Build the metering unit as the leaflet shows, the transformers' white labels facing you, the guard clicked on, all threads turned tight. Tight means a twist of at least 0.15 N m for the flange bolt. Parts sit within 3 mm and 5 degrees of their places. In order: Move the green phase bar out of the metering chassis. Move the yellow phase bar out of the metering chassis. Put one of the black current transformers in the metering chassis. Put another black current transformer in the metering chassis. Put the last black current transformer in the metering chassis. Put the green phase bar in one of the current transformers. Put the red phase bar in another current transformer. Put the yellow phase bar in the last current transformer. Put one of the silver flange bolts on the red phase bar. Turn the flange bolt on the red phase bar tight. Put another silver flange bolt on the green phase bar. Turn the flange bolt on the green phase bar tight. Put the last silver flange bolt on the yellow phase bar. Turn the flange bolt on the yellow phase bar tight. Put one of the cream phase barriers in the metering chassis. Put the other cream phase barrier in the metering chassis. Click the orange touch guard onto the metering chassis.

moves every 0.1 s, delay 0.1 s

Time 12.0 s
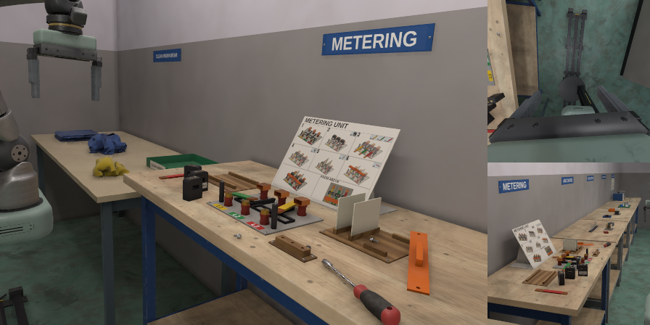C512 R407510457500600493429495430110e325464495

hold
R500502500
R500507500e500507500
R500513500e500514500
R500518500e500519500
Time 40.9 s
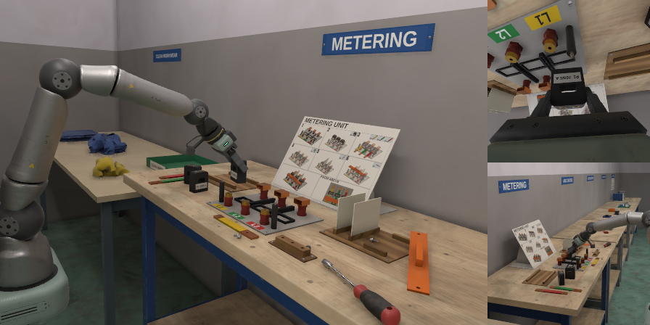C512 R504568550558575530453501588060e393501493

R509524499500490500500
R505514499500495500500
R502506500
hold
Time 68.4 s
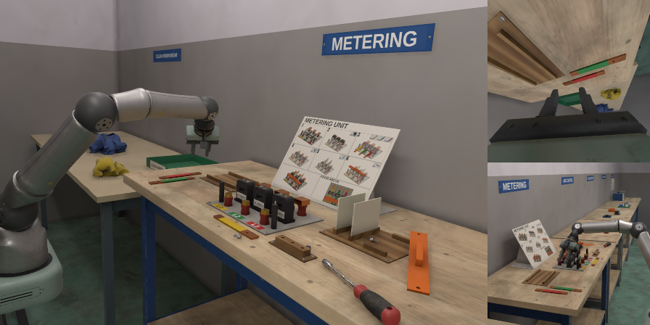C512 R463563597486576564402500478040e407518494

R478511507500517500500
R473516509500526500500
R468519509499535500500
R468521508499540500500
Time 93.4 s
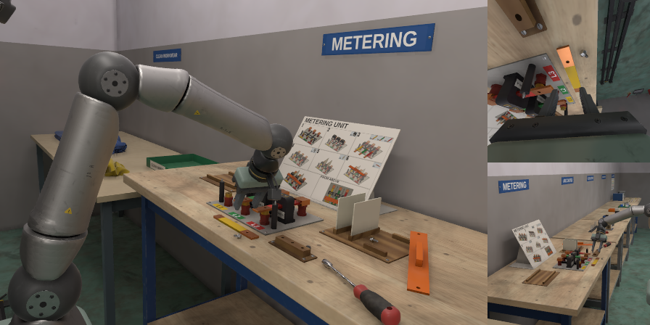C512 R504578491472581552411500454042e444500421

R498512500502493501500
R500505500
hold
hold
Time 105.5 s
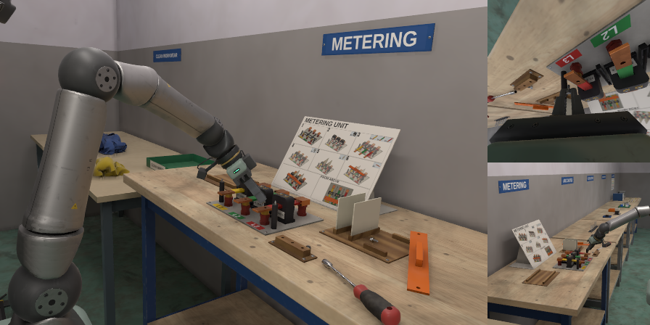C512 R517574499570571504495500600009e432497426

R505506513501496487500
R503504506501498494500
hold
hold
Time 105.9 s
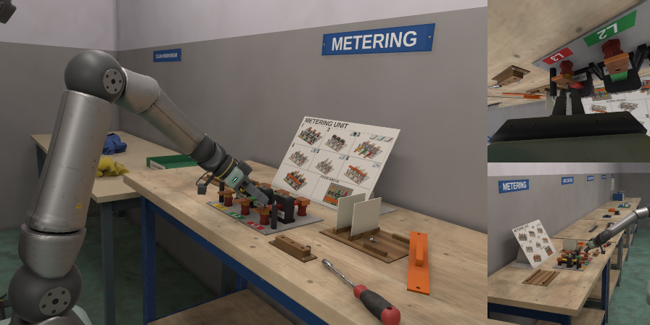C512 R518576502578562508491500600009e433498428

hold
R500499500498500504500
R501498500497500508500
R501499499496500511500
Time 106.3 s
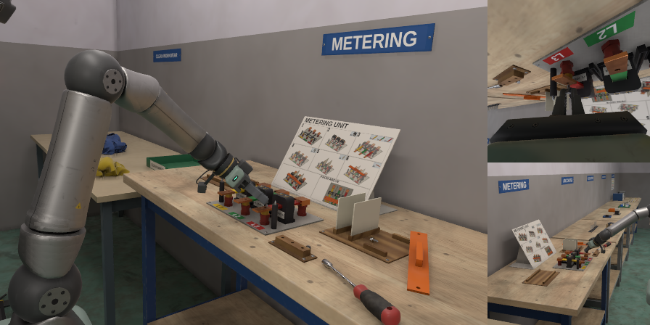C512 R519575503574567506491502600009e434498428

R500499499495499513500
R500498500496499511500
R500498500497500508500
R500499500498500504500
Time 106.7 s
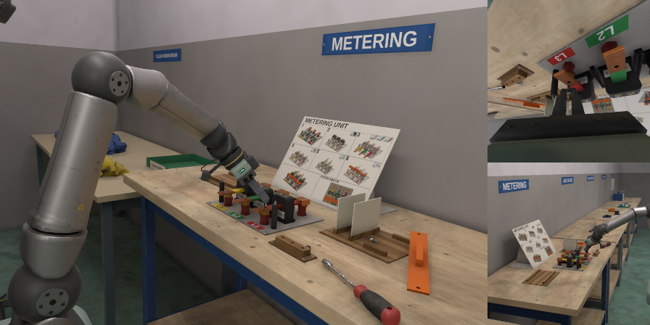C512 R519574502564577503489506599009e436499428

hold
hold
R500503500
R500505500
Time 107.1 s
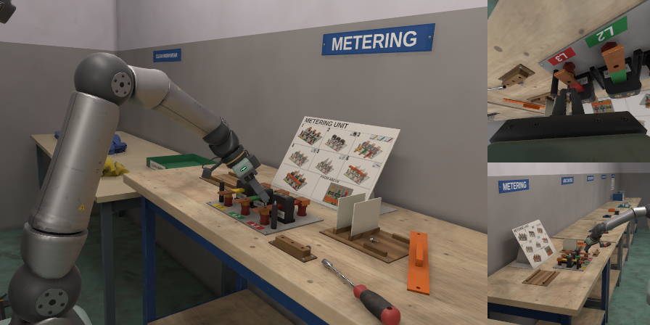C512 R519575502562578502489506599009e437499429

R500505500
R500505500
R500505500
R501505500
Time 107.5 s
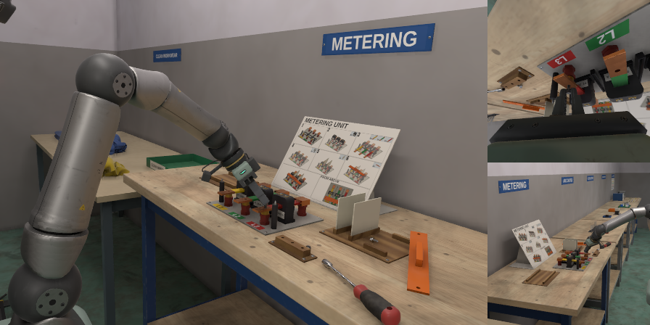C512 R519577502562578502489507599009e438499429

hold
R500502500
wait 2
R500498500
R500495500
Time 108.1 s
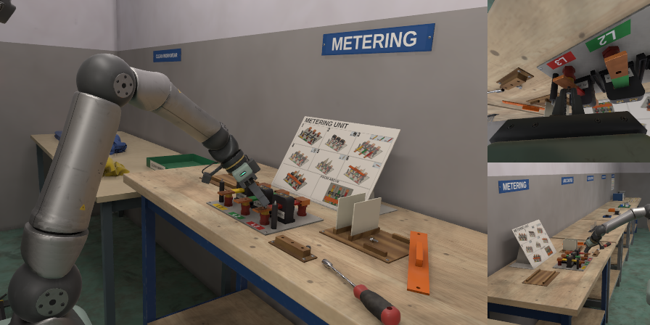C512 R519577502562578502489506599009e438499429

R500492500
R500492500
hold
hold
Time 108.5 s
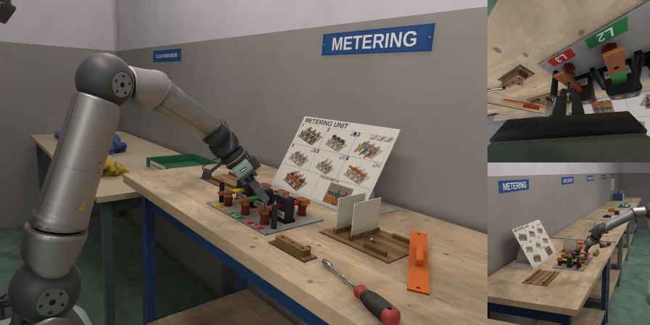C512 R519575502562578502489506599009e437499429

hold
R500502500500500499500
R501505500
R501506500
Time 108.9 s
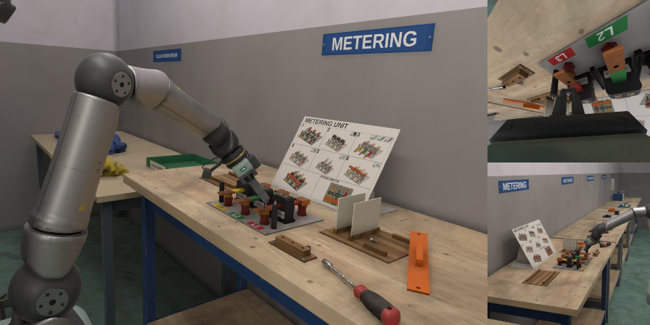C512 R519575502563578502489507599009e437499429

R500505500
R499506500
R499508500
hold
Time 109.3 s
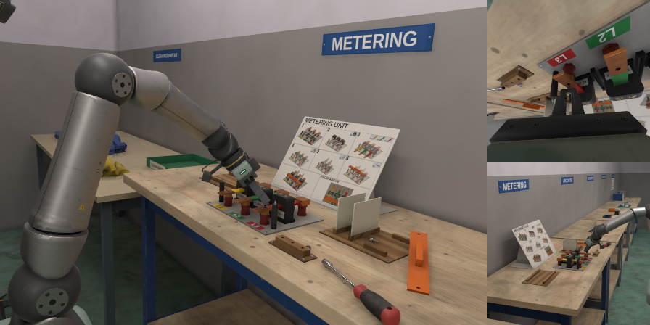C512 R519576502564577502489506599009e437499429

hold
hold
R500504500
R500501500
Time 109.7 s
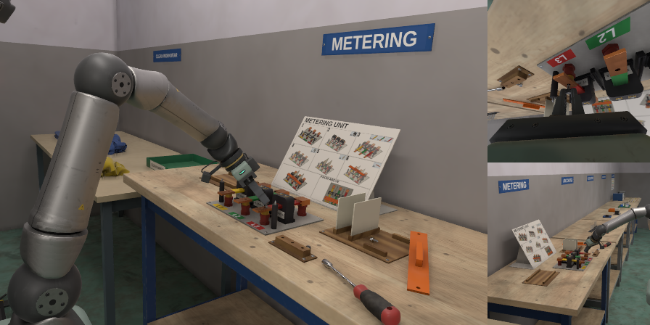C512 R519576502564577502489506599009e437499429

R500497500
R500494500
hold
hold
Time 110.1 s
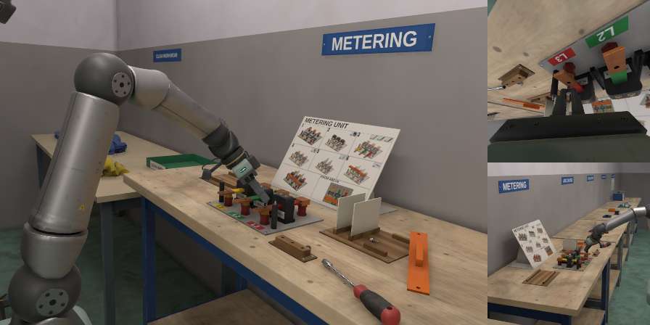C512 R519575502563578502489507599009e437499429

hold
R501502500
R501505500
R501506500
R500505501
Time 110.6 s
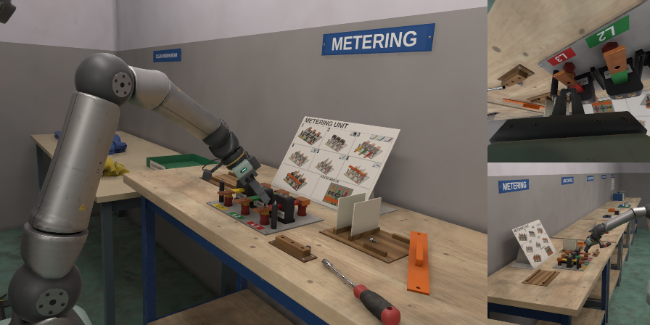C512 R519576502563578502489507599009e437499429

R500505501
R500507501
R500508501
hold
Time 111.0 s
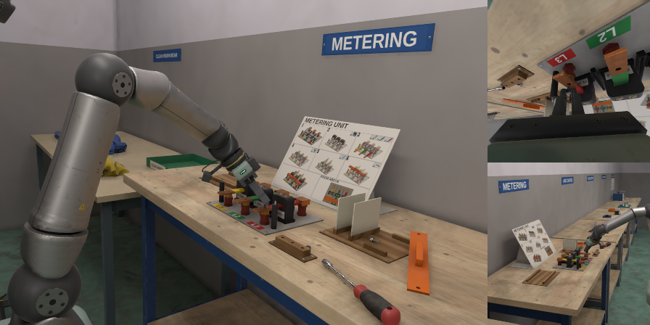C512 R519576502564577502489507599009e437499429

hold
R500504500500500501500
R500500500
R500498500500500504500
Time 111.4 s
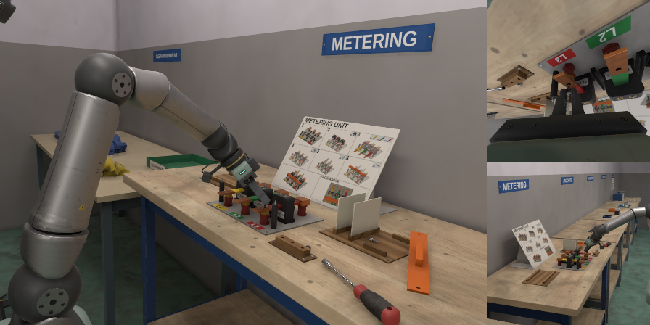C512 R519576502564577502489506599009e437499429

R499497500501500507500
R499498500501500509500
R499499500501500508500
R499500500501500505500
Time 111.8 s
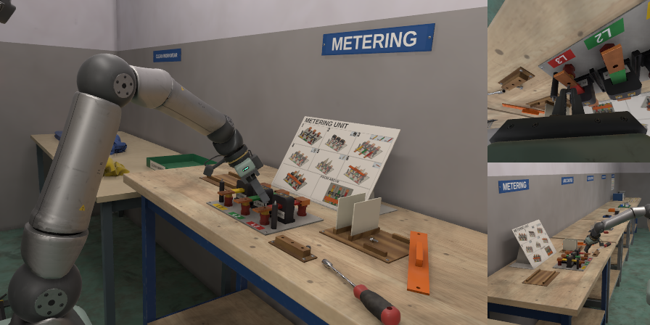C512 R519575502554584503489504599009e439499429

hold
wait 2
R500501501
R500502501
R500504500
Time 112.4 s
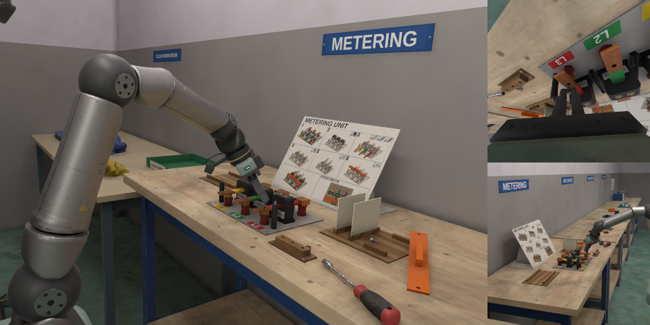C512 R518575502553585503489503599009e439500429

R500505500
R501505500e504501499
R500505500e504501498
hold
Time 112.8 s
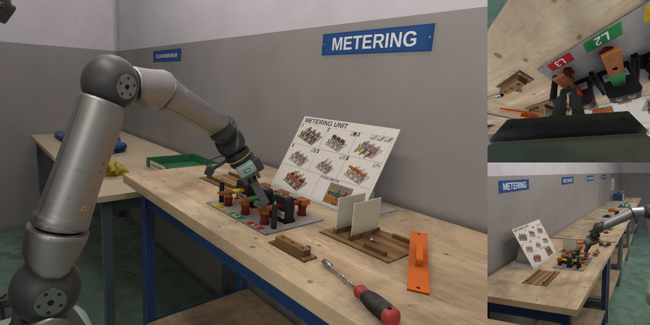C512 R518577502553585503489503599009e440500429

hold
hold
R500500500500500500513
hold
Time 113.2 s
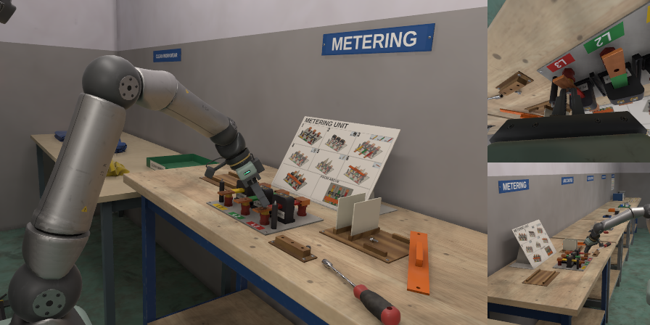C512 R519578502553585503489503599010e440500428

hold
hold
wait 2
R497491500
R495482500500497500500
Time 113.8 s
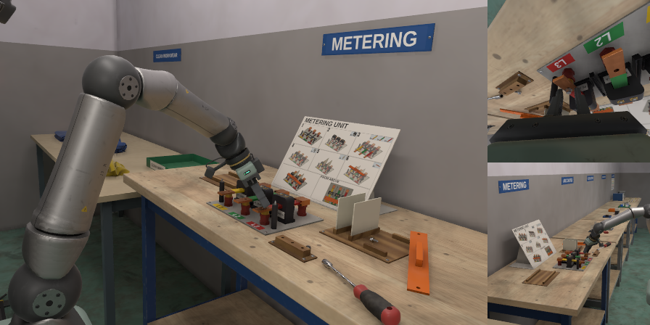C512 R518577502553585503489503599022e440500428

R495484502499483503500
R498493504498469506500
R499498504498462507500
R499501504497459507500
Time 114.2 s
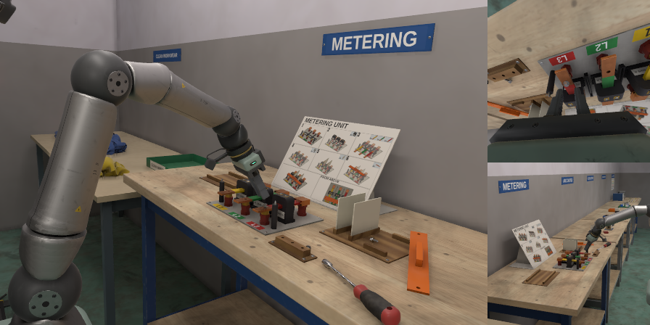C512 R517572504542588520451503587022e438498423

R499502503495456506500
R498502502494453505500
R498502501493451504500
R498502500492449503500e541515495
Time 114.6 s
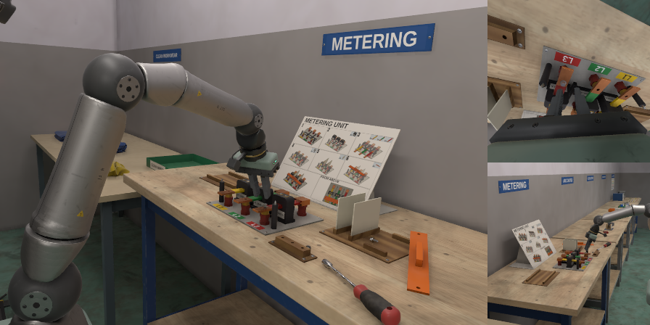C512 R516573505515593532406503535022e448501419

R498502499490447502500
R499502497490447500500
R499503498491447498500
R501502497492447496500
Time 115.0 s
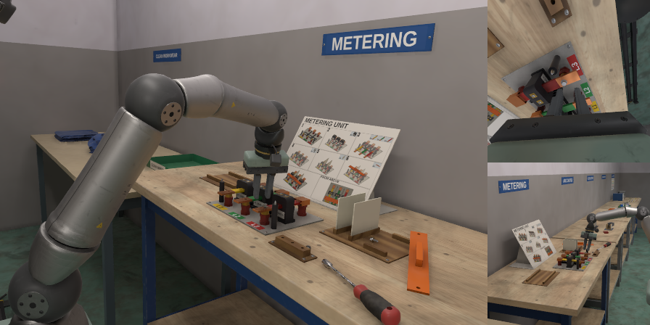C512 R515574504492598520410502456022e465509420

R503502497492447494500
R503502497493447493500
R504502498495450492500
R505502499497456492500
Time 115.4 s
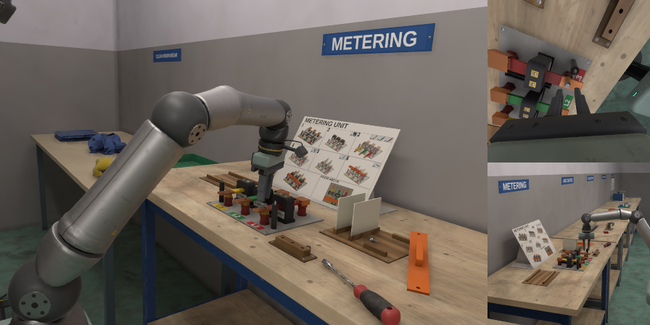C512 R517574502493600503469501405022e472515424

R504502499499464494500e506504498
R503505500499475496500e505503496
R503507499500485497500e503502497
R501509501
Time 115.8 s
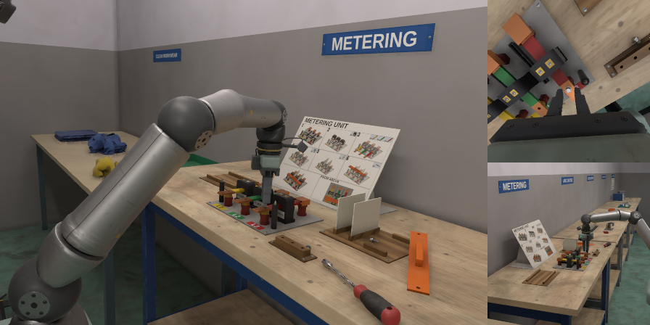C512 R518576502499600500510500400022e474516423

R500509500
R499505500500500500500
hold
R500500500
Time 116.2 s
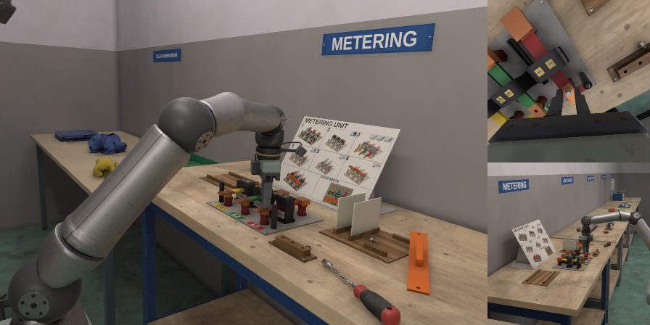C512 R518579502500600500511500401022e475517423

hold
R500500500500500500478
hold
R500501500500506500500
R500501500500521500500
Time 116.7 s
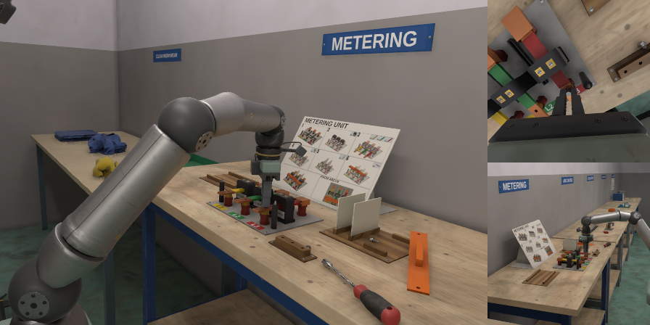C512 R518579502500600500511500401009e474517423

R500501500500536500500
R500501500500547500500
R500501500499553500500
R500501500499555500500
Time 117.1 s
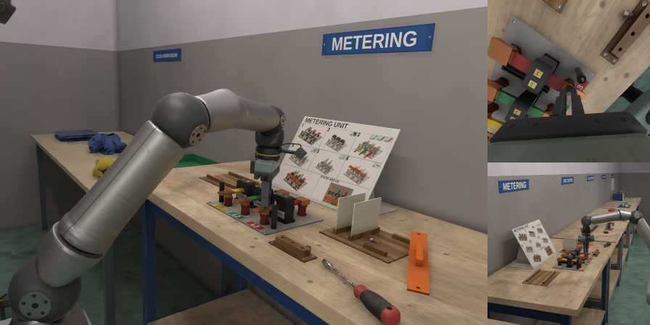C512 R518579502500600500453500412009e470514426

R500501500500555500500
R500501500500555500500e492496506
R500501500500555500500
R500501500500556500500
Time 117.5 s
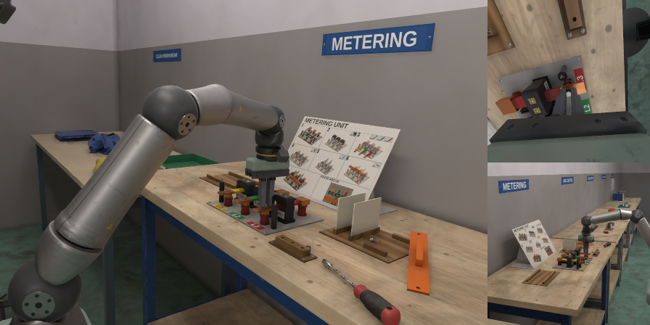C512 R518579502500600500403500477009e465511429

R500501501500556500500
R501501501500555500500
R501501501500555500500
R501501500500555500500
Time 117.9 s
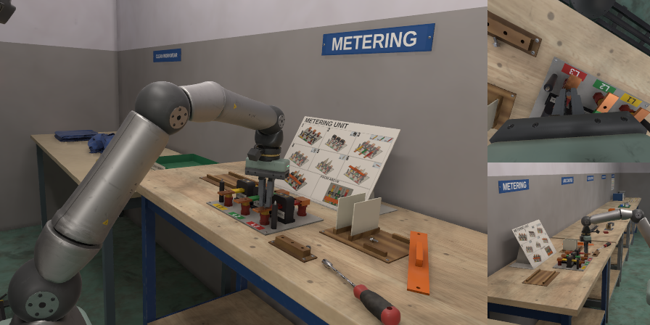C512 R518579502500600500413500549009e462510432

R501501500500555500500
R501501500500556500500
R501501500500556500500e496499505
R501501500500555500500
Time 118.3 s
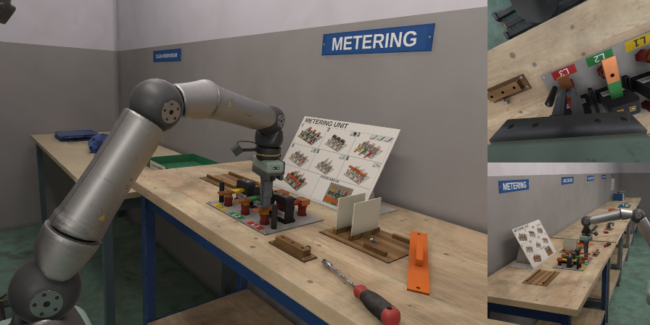C512 R518579502500600500479500598009e458509435

R501501500500555500500
R501501500500555500500
R501501500500555500500
R501501500500556500500
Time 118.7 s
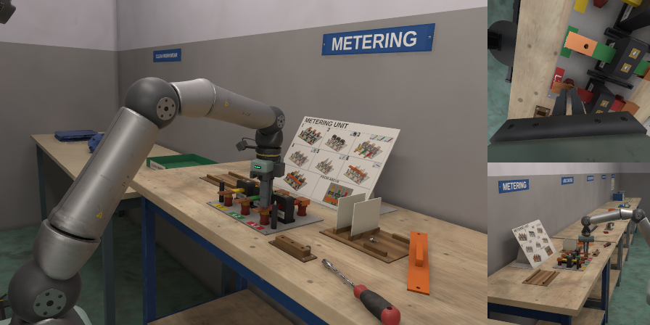C512 R518579502500600500559500581009e456509438

R501501500500556500500
R501501500500555500500
R501501500500552500500
R500501500500545500500
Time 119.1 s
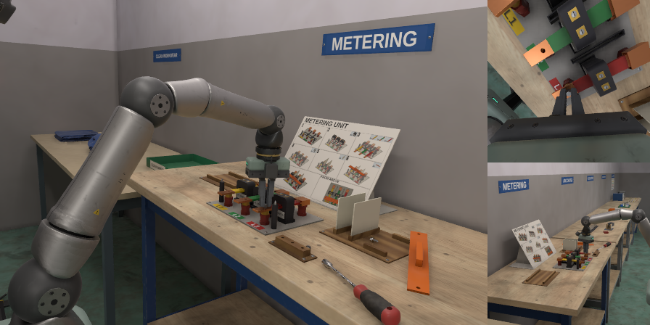C512 R518579502500600500600500499009e452508442

R500500500500534500500e499500502
R500500500499517500500
R500500500500504500510
R500500500500500500508
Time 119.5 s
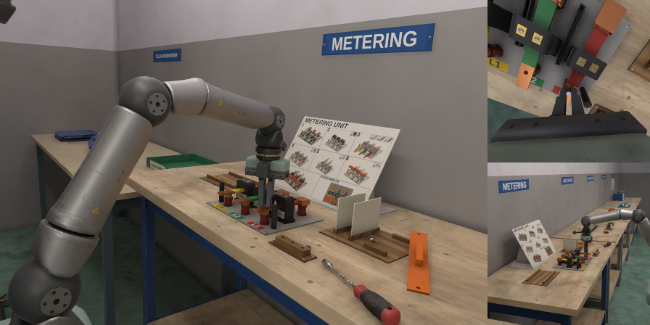C512 R518579502500600500591500459009e452508442

hold
hold
R500500500500494500500
R500500500500480500500
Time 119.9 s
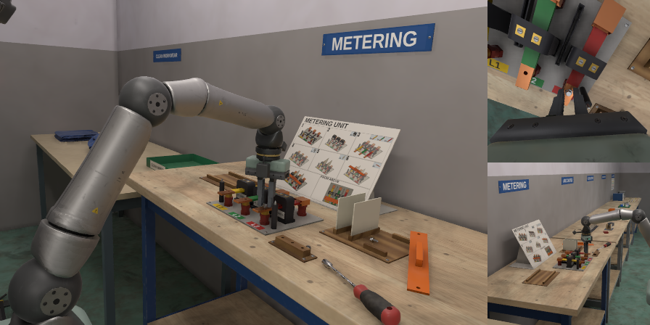C512 R518579502500600500592500460017e452508442

R500501500500465500500
R500501500500453500500
R500500500500447500500
R500500500500445500500
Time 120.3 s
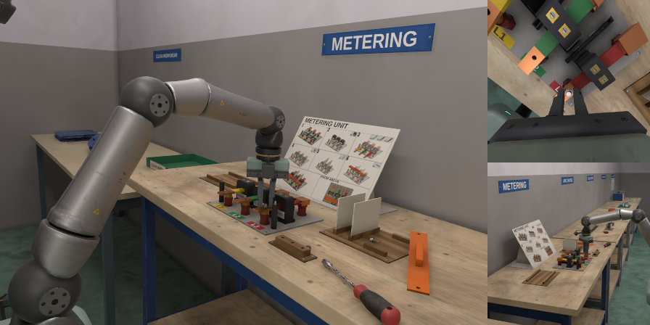C512 R518579502500600500598500517017e454509440

R500500500500444500500
R500500500500445500500
R500500500500445500500
R500500500500445500500e509501492
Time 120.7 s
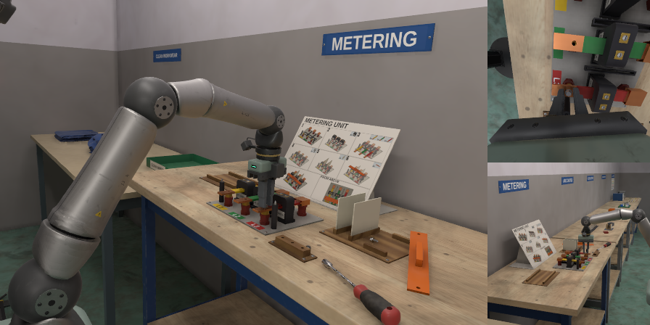C512 R518579502500600500561500579017e455509438

R501500500500445500500
R501500499500444500500
R499500500500444500500
R499500500500445500500
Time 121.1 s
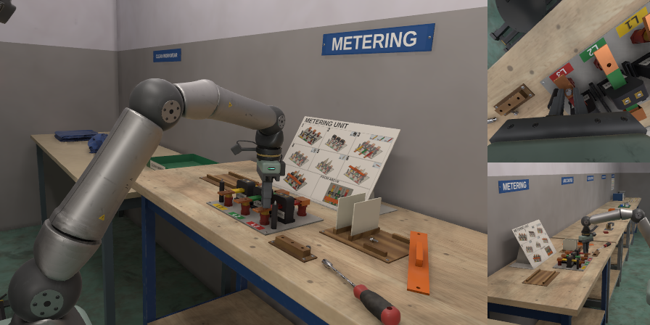C512 R519579502500600500480500598017e459509435

R500500500500445500500
R501500500500445500500
R500500500500445500500e511504492
R500500500500445500500
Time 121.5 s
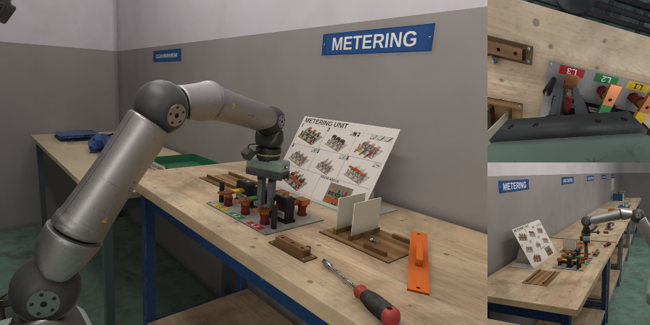C512 R518579502500600500414500550017e462510432

R500500500500445500500
R500500500500444500500
R500500500500444500500
R500500500500445500500
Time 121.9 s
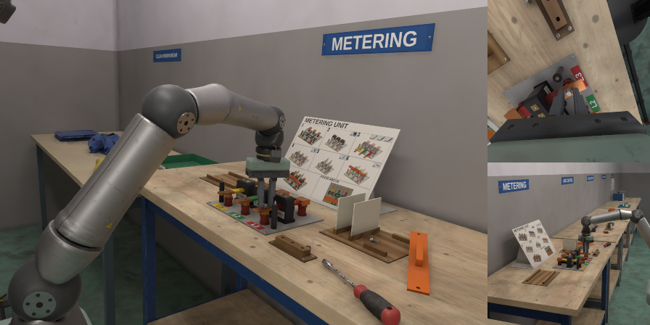C512 R518579502500600500409500458017e467512428

R500501500500445500500e513507491
R500500500500445500500
R500500500500448500500
R500500500500455500500
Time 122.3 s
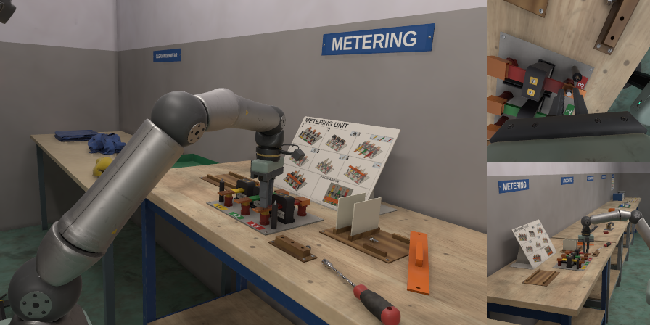C512 R518579502500600500461500408017e471515425

R500500500500466500500
R500500500501483500500
hold
R500500500500500500500
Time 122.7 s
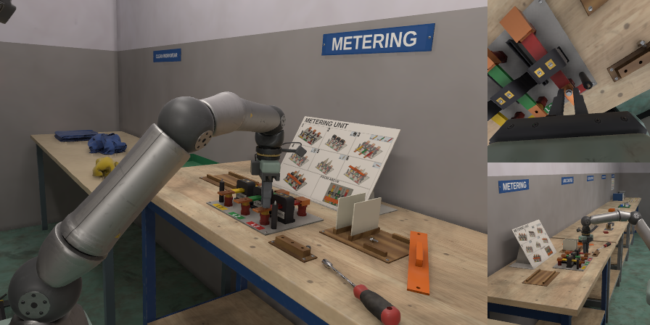C512 R518579502500600500510500401017e474516423

hold
R500500500500500500483
hold
hold
hold
